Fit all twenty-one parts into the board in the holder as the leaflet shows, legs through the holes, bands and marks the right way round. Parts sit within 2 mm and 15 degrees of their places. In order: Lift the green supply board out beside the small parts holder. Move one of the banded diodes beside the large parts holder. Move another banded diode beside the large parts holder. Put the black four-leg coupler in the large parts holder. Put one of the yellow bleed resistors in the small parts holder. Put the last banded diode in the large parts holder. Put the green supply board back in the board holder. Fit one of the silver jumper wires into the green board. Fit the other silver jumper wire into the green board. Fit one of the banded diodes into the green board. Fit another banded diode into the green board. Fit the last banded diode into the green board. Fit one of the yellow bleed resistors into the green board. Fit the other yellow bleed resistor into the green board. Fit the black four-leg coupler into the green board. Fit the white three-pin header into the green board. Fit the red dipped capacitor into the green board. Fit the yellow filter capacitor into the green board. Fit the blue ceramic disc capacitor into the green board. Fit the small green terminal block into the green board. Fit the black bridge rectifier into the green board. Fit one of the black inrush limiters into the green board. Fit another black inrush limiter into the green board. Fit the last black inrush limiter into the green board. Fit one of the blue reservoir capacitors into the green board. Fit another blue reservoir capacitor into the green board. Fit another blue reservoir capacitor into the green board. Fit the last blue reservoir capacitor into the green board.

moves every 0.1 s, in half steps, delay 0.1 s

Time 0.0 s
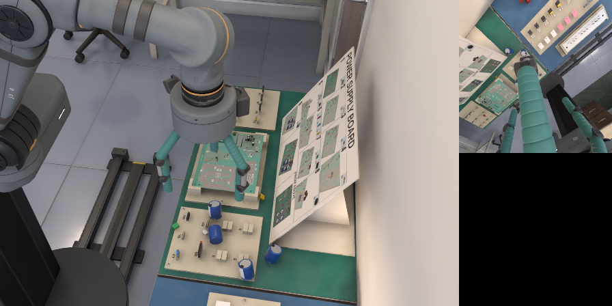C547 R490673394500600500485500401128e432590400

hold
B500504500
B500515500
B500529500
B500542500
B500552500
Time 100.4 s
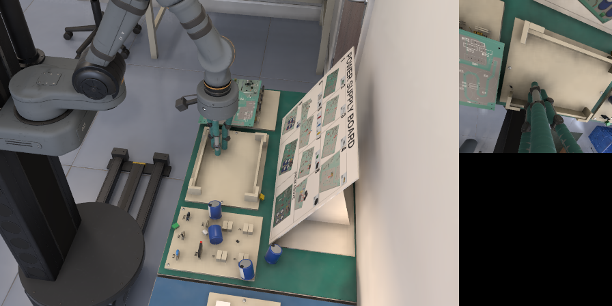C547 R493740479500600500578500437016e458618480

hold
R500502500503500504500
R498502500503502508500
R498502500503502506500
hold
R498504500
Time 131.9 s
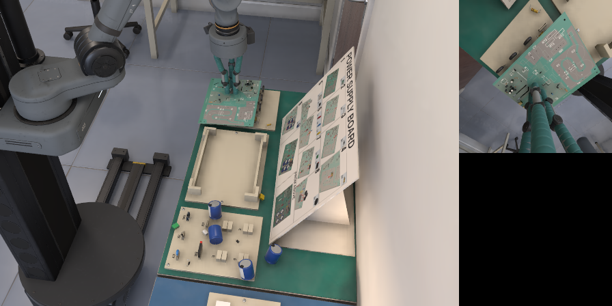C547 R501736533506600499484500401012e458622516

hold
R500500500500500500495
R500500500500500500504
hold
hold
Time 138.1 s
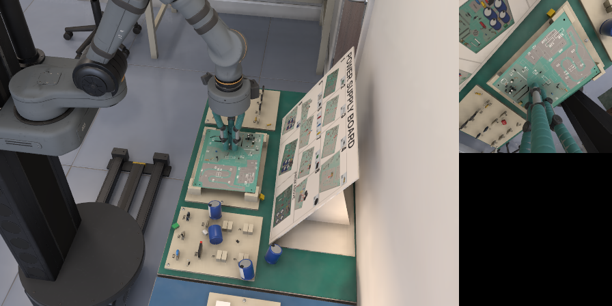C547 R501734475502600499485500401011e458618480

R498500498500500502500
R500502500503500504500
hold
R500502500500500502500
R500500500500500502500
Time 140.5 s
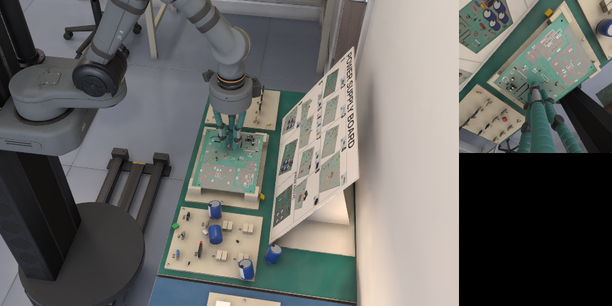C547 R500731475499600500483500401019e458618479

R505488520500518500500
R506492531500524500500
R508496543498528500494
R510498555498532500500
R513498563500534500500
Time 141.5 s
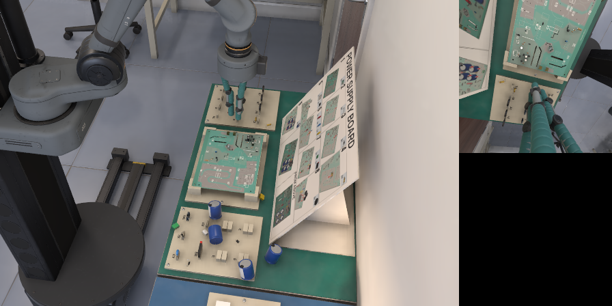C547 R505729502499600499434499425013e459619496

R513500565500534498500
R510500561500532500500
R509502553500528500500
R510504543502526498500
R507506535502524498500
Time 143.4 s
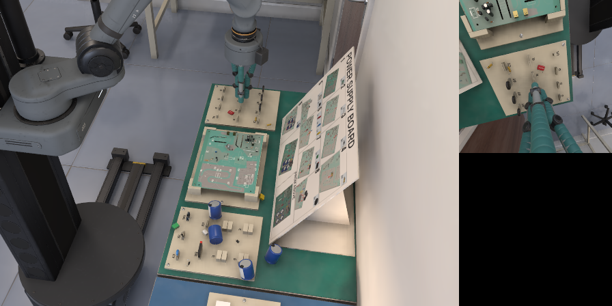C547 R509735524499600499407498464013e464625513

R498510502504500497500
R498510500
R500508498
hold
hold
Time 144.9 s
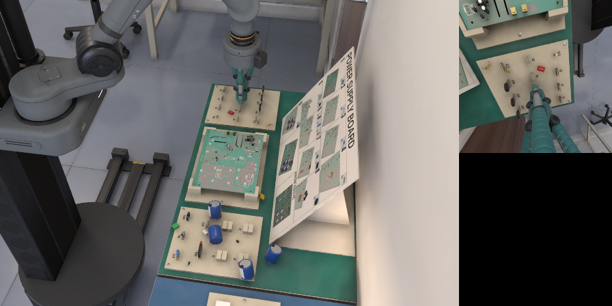C547 R508737525500600500407500464003e464625512

hold
hold
hold
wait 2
R500498500
R500496500
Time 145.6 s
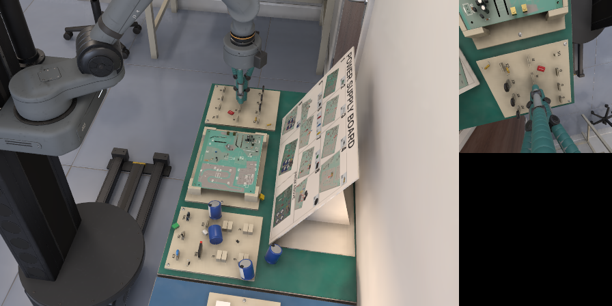C547 R508737525500600500407500464002e464625512

R500494500
R500494500
R500494500
R500492500
R500484500
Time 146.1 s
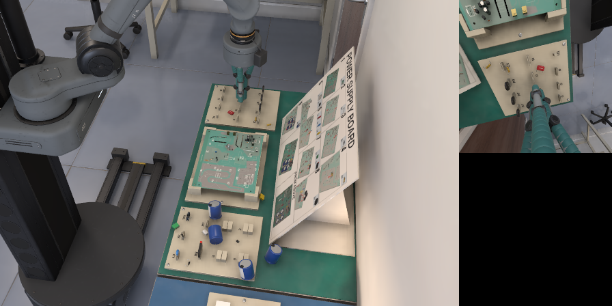C547 R508736525500600501407500464002e464625512

R497476496
R491472481500500498500
R485474464
R476482445
R468494430500500500500
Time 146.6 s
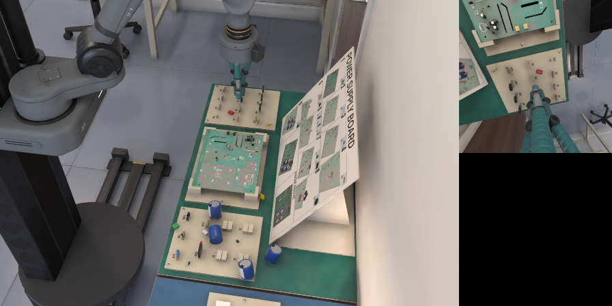C547 R506729519501600501407501464002e459621509

R465500418500500498500
R461500410498500498500
R459500409e471484462
R462500412498500500500
R465500420498500498500
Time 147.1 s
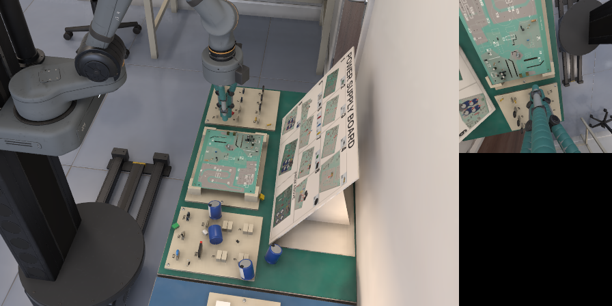C547 R496729495503600501407503464002e451616497

R465500424
R470500431
R475502439498500500500
R477502449
R480502456500500498500
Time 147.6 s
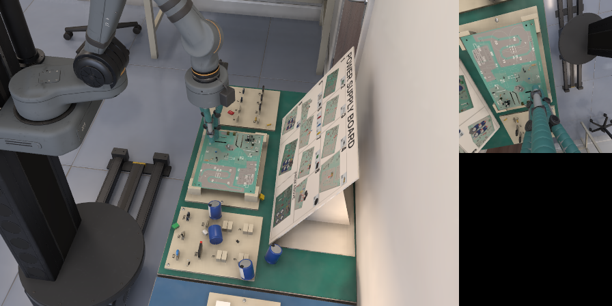C547 R489729476505600500407504464002e445613487

R485508468
R491514477
R496516488498500500500
R500514498
R500508502
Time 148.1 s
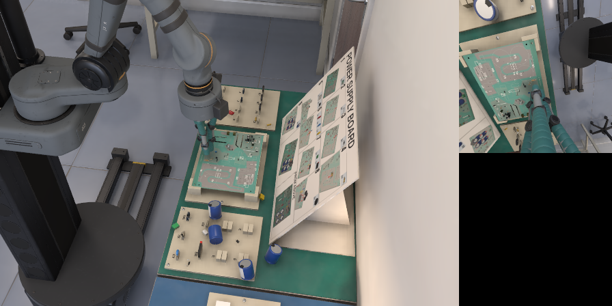C547 R486732469505600500407505464002e445613482

hold
hold
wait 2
R500502500502500500500
R500504500502498502500
R500506500
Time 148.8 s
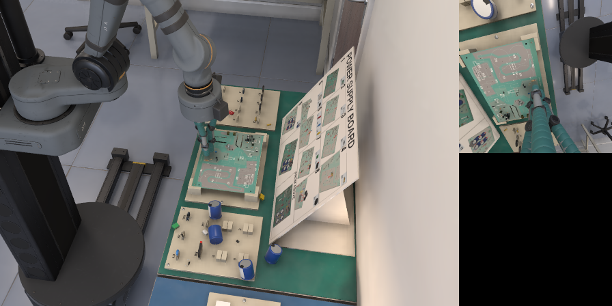C547 R486733470505600500407505464002e446613482

R500506500
hold
hold
R500500500
hold
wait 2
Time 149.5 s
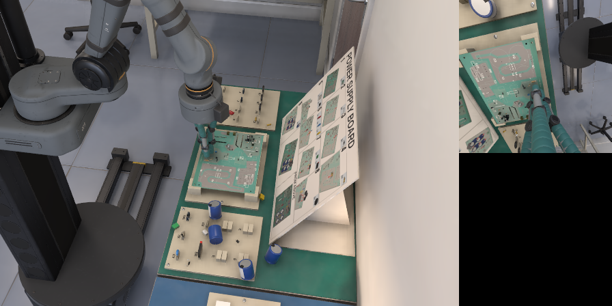C547 R486734470505600501407505463002e447614481

hold
R500500500502502500500
R500502500502504500500
hold
R500502500
R500502500
R500504500
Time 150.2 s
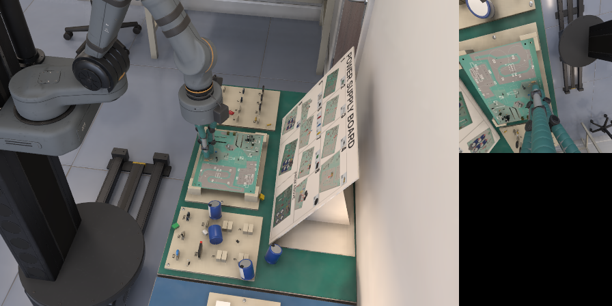C547 R486734470505600501407505465002e447614480

hold
hold
hold
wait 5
R500500500500500500510
hold
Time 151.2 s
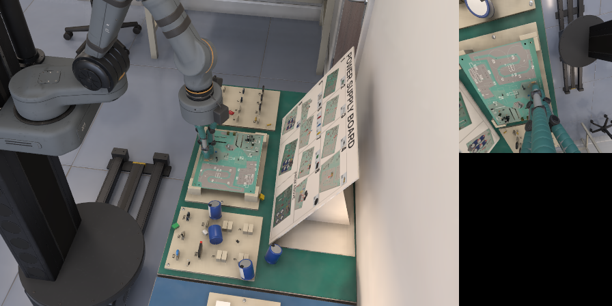C547 R486735470505600501407505465002e448614480

R500500500500500500504
hold
hold
hold
hold
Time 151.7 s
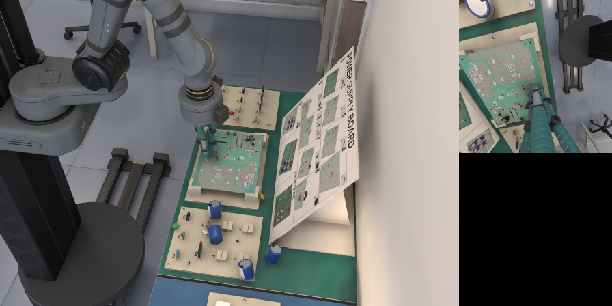C547 R486735470505600501407505465007e448614480

hold
hold
R500500500500500500493
hold
hold
hold
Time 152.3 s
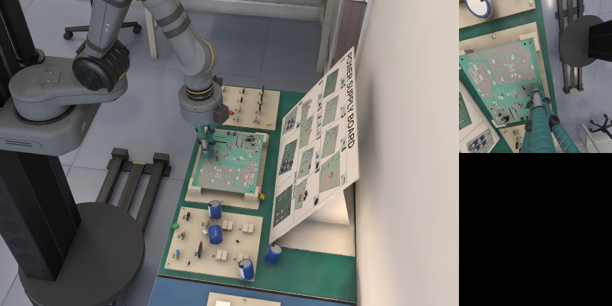C547 R486735470505600501407505465002e448614480

hold
hold
hold
hold
R500498500
R500496500
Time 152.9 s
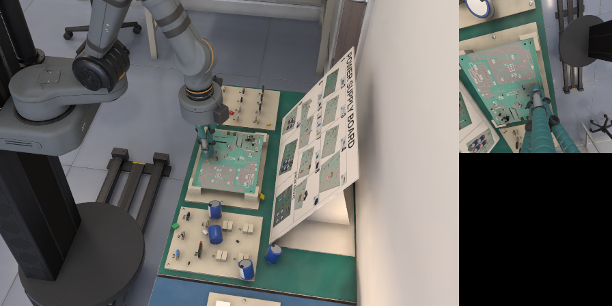C547 R486735470505600501407505465002e448614480

R500494500
hold
R500498500
hold
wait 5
R500496500
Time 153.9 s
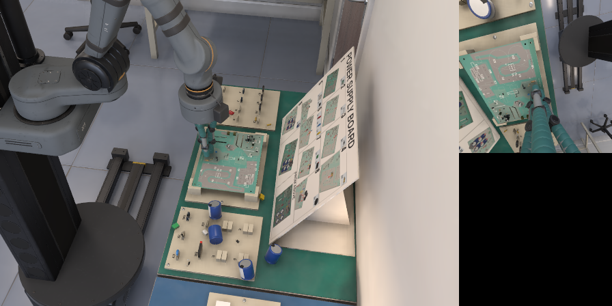C547 R486734469505600501407505465002e447614481

R500490500
R500484502
R501480508
R509482525
R518488542498500502511
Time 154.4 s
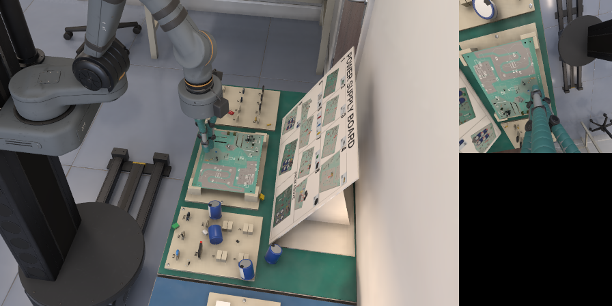C547 R486730471505600501407505465002e444613482

R524496559
R530500571500500502500
R533500582
R535500590
R537500594500500500500
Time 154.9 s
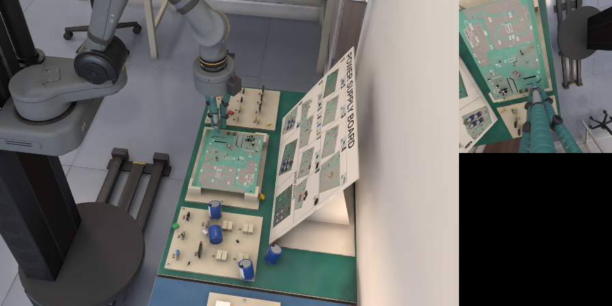C547 R493729490503600501406503465013e448614492

R537500592500500502500
R537500590
R534500588
R532500582502498500500
R531500577
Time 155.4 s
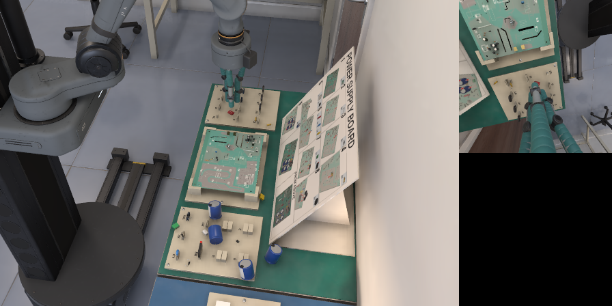C547 R502729515502600500406501465013e454618506

R527500567502500502500
R524502559
R521508550
R516514540
R509522525500500500500
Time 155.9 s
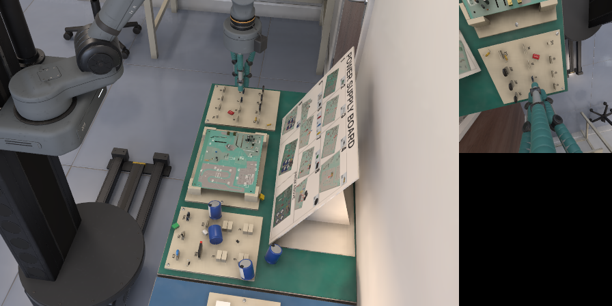C547 R509730532500600501407500464013e461624516

R506526511
R503522504
R500514502
R500508500
hold
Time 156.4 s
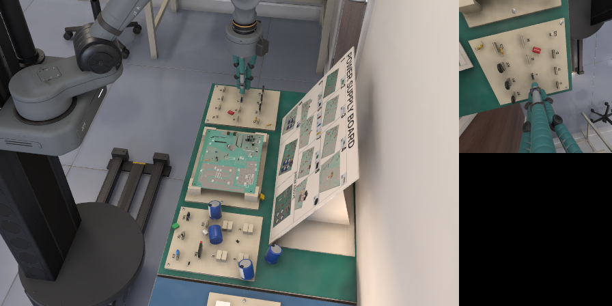C547 R510736535500600500407500464013e464627519

hold
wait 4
R500502500
R500506500500498500500
R500508500
R500506500
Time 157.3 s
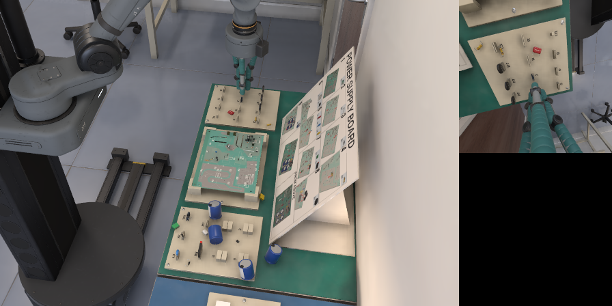C547 R510736534500600500407500464013e464627519

hold
hold
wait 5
R500502500
R500502500500500500487
R500502500
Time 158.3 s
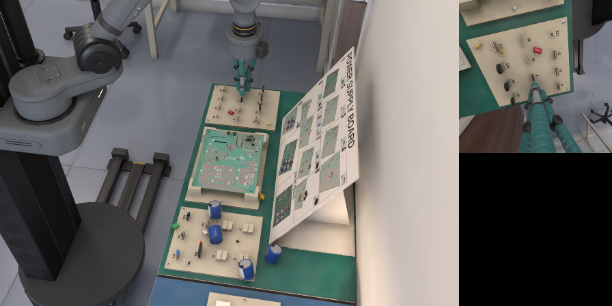C547 R510737534500600500407500464013e465628519

hold
hold
hold
hold
hold
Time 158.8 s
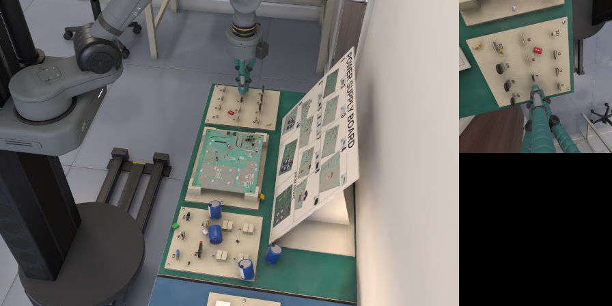C547 R510737534500600500407500464002e465628519

hold
hold
hold
R500498500
R500496500
R500496500
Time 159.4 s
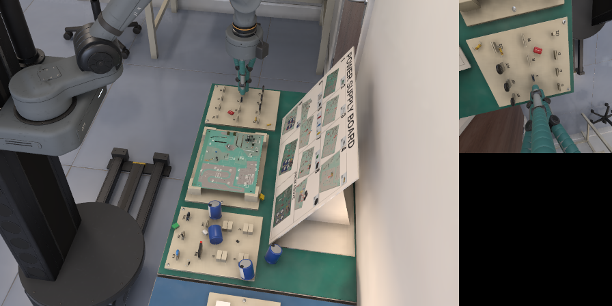C547 R510737534500600500407500464002e465628519

R500494500
R500492500
R500492500
R500486500500498500500
R500480498500494500500
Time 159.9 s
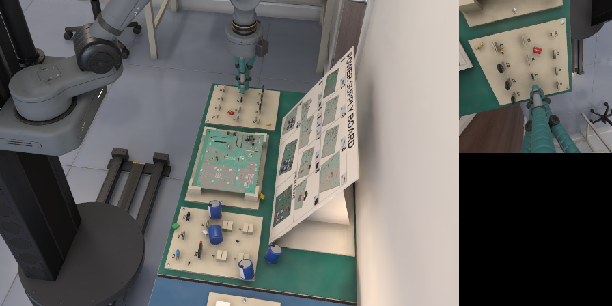C547 R510736534500600501407500464002e464627519

R501476492500488500500
R502474484500482500500
R502478473500478502500
R503484463500474502500
R504492453500470500500
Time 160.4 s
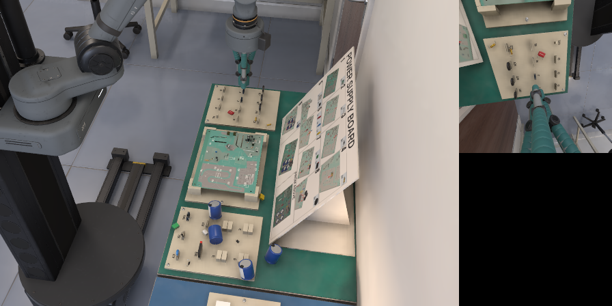C547 R510729531500600501413500451002e462624515

R503498445500466500500
R504500439500466500500
R503502437502466500500
R503502435502464500500
R503500433500464500500
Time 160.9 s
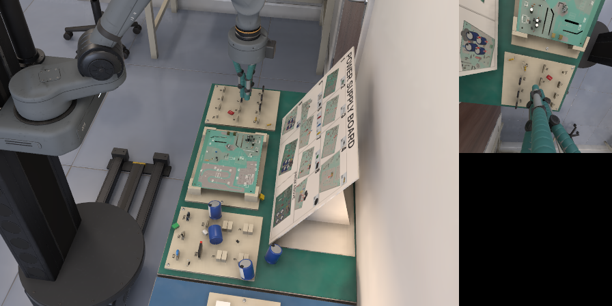C547 R511728516500600502432501427002e463622505

R505500433500466500500
R505500433500466500500
R505500431500464500500
R505500431500464498500
R505500433500466498500
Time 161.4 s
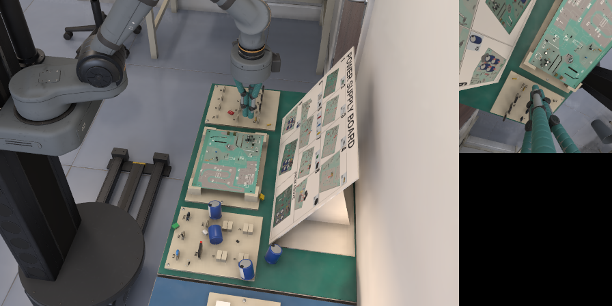C547 R513728497499600502461502408002e464622493

R503500433500466500500
R505500433500466500500
R505500433502466500500
R503500437502466498500
R504500441500466498500
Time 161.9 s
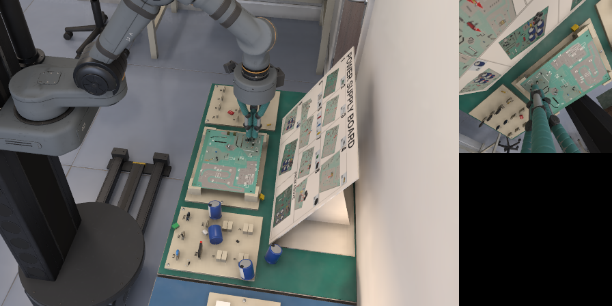C547 R515728478499600503493503400002e465622480

R503502447500468498500
R504502455500472500500
R503502463500474500500
R502504469500476498500
R503506475500480498500
